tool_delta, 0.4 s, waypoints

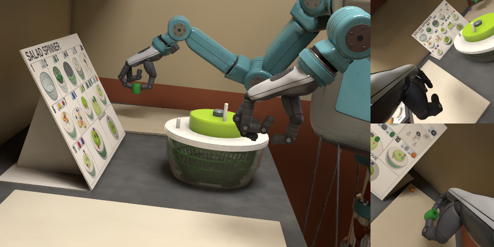R -114 297 1496, -1 100 1, -100 -1 9, 11, tips 18 28 107, 18 64 108, 7 44 63. L 152 226 800, 0 100 0, 97 0 -23, 10, tips 18 -29 107, 18 -65 108, 7 -44 74. Base. Camera 402, 3 25 97, 99 -11 0

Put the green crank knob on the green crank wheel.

R631446453501501481489t499504498i501493497m500500500 L500500500500500500499t500500500i500500500m500500500 B500500500
